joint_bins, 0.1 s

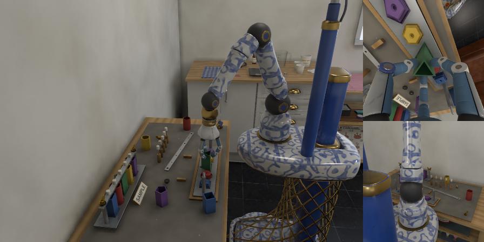R joints -21 16 13 127 -6 35 -81, 364 199 981, 4 3 -100, -50 86 0, 30, tips 0 -21 145, 20 12 145, -20 12 146. Torso joints 589. Base. Camera 271 1263 1681, 17 -88 -45, -98 -17 -4

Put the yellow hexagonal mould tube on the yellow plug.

130 124 129 125 130 135 125 60 128 126 128 130 128 129 126 129 129 128 128 128 128
